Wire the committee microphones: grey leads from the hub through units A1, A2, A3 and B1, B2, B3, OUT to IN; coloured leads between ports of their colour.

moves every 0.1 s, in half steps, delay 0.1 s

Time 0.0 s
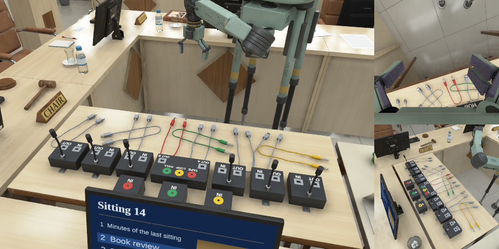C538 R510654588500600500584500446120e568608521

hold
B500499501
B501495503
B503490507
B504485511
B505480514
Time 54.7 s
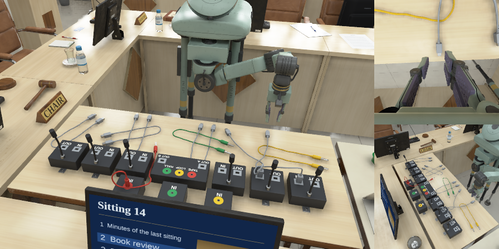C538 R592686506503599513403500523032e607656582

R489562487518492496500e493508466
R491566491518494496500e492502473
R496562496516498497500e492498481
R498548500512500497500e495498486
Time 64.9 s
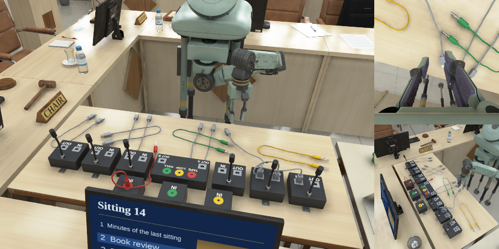C538 R553682506500600499401500487032e603654573

R482504528520496502500
R491502513
hold
R500500502
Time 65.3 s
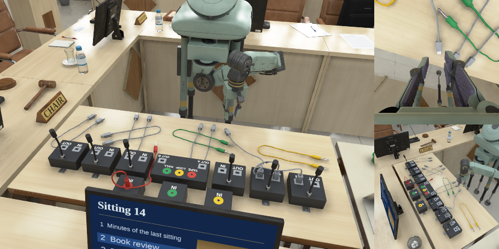C538 R550682511499599510401501485032e602653572

hold
R500502498502498502500
R499516494506496501500
R499530488512496503500
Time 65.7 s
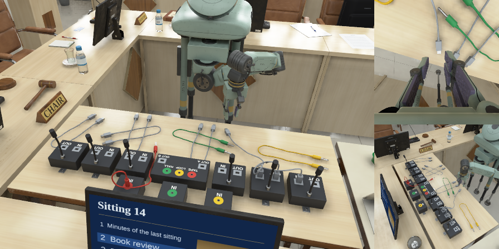C538 R550683511498599512401500483032e602653571

R496546482518494502500
R496560480522494504500
R497566484518496504500
R499564492512498503500
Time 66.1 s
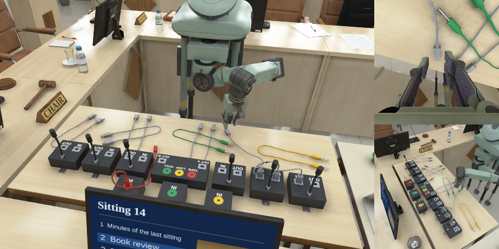C538 R549696507494596527402500480032e601659564

R500550498506498501500e504512498
R500536500502500500468e499488508
R500520500500500500500e499484510
R500508502
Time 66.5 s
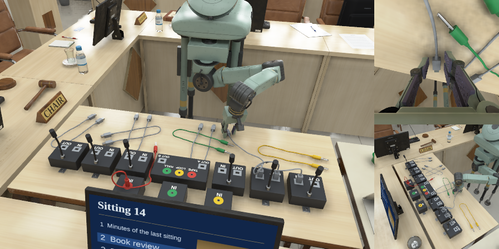C538 R548704507493595530402500479023e601659564

R502506502
hold
hold
R502486500494500499500
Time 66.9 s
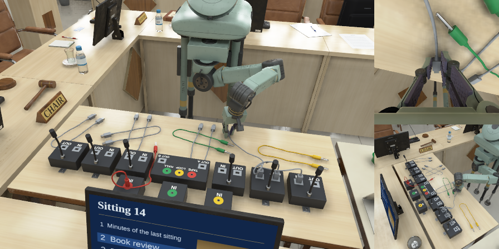C538 R548704507493595530402500479017e601659564

R502468500486502495500
R502444498477504494500
R501434494471506494500
R501442488467506495500e506488528
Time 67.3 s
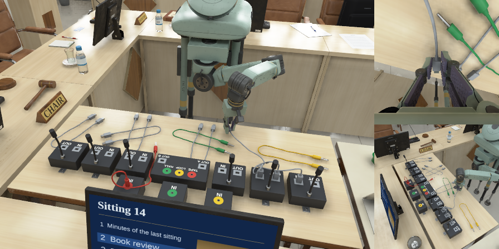C538 R549693506498599514402500482017e601653570

R500456482465504495500e512504521
R500472474463502495500e513514515
R501482470463500493500e514512517
R503490468463500493500
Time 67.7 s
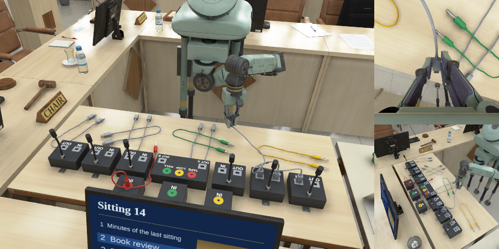C538 R549686501502599488401500483017e604655574

R503490468463502493500
R501490468461502495500
R501490468461502495500
R501490468463502495500
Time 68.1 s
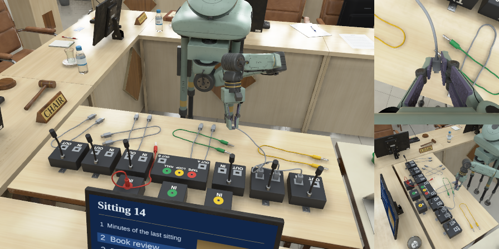C538 R550684494506592461401500484017e606657579

R501490466463502493500
R503490466463502495500
R503488464461504495500
R503488462461504495500
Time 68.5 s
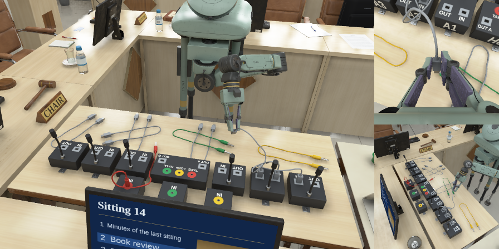C538 R550682487509577437401500486017e609660583

R500490458461506495500
R502490454463508495500
R503490446464512497500
R500488434466516499500
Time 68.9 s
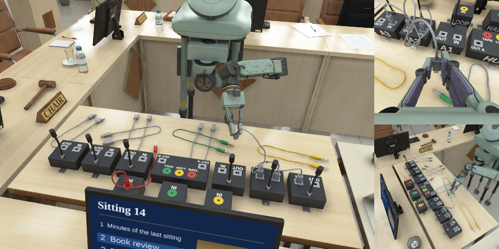C538 R550680476506557418400500492017e612668584

R501492424470520499500
R500496412476528500500
R500502408482530502500
R498516412482524504500
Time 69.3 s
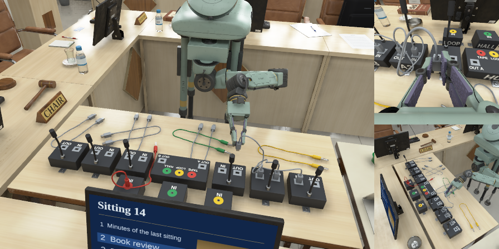C538 R550678458490542410401500511017e613680579

R497530420482518504500
R495534440484510501500
R495530464488502501500e494542480
R496518482492500503500
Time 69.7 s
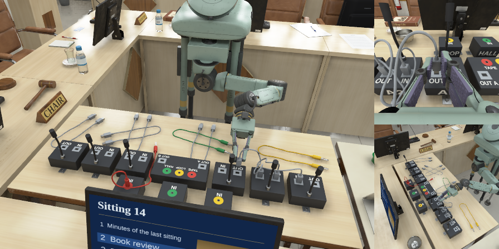C538 R549685445482530406402500519017e612692572

hold
R500500500
hold
hold
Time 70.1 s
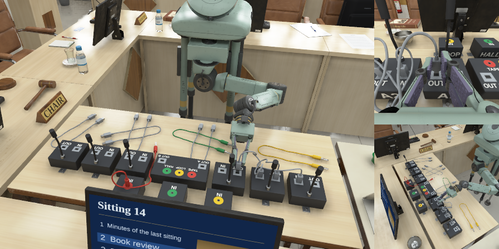C538 R549685444482529406402500519017e612693572

hold
R500502500
R500504498502500500500
R500508496504500498500
R500510498504500498500
R502512500
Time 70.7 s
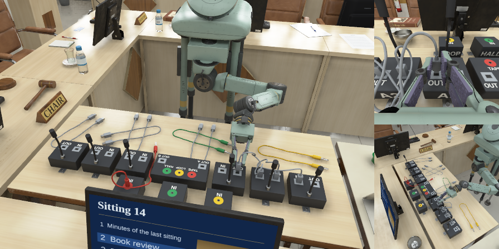C538 R549687444482531407402500519017e611692571

R502512500
R500512500
R500514498
R500516498
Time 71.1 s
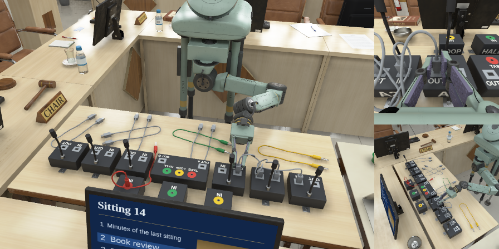C538 R549688444482531407402500519017e611694572

R500520498504500500500
R500522498
R500522498506500499500
R500526496
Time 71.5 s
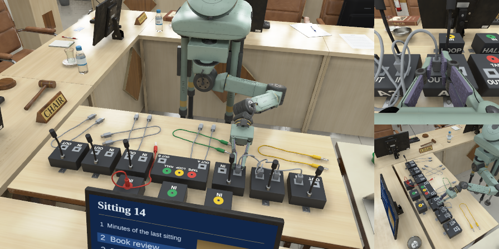C538 R549689444482531407402501519017e611695572

R500530496508500499500
R500534496510500499500
R500538496512498499500
R500542496
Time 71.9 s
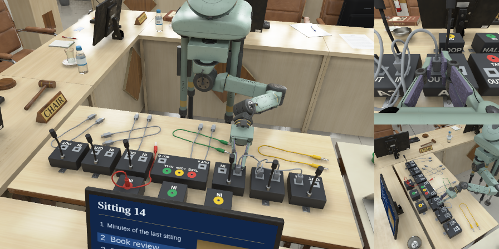C538 R549690444482531407402501519017e611696571

R499540494512500499500
R499544494
R500506496500500500500
hold
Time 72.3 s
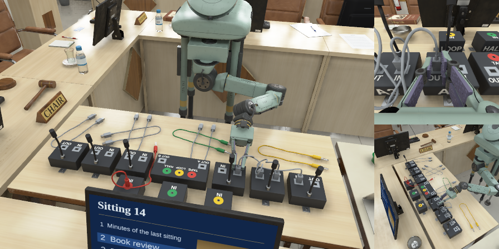C538 R549691444482531407402500519017e611697572

R500504496
hold
hold
hold
R500506496
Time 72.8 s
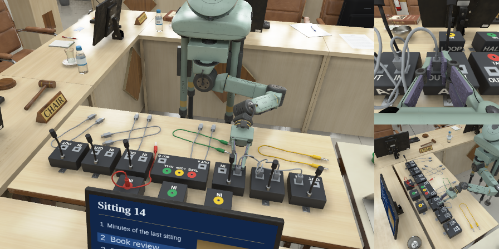C538 R549691444482531407402500519017e612697572

R500508496
hold
hold
R500502496
R500496496502500500515
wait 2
R498502500
